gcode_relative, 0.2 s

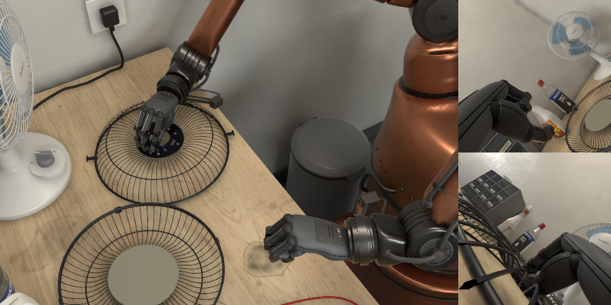R 619 -273 51, 61 45 -65, 52 39 76, 4, tips 12 21 105, 15 36 103, 3 39 104, -10 36 101. L 600 87 177, 62 -35 -70, -61 36 -71, 7, tips 13 -15 104, 17 -35 53, 4 -34 54, -9 -31 49. Camera 842 400 843, -33 -56 -76, -86 51 0

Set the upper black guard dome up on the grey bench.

T1 G91 G1 X-0.2 Y-0.4 Z-1.9 A0.0 B0.0 C0.0 S0.0
T2 G91 G1 X0.0 Y0.0 Z0.0 A0.0 B0.0 C0.0 S6.1
